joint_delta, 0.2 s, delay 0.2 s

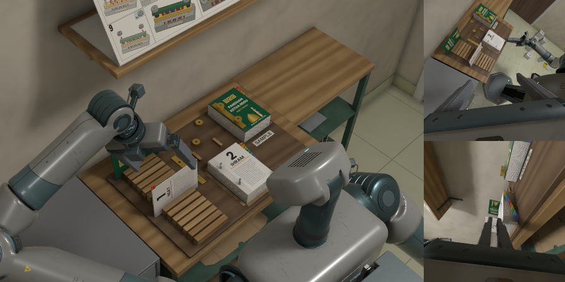R joints -41 29 26 127 -56 36 4, 401 -337 85, 82 57 1, 2 -1 -100, 13. L joints 108 42 -65 121 125 -86 41, 415 86 419, -4 -45 -89, -74 -59 33, 128. Torso joints 731. Base. Camera -319 631 1512, 49 -46 -74, -65 -76 5

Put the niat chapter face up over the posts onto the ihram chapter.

R622569492469514643379500 B500500500
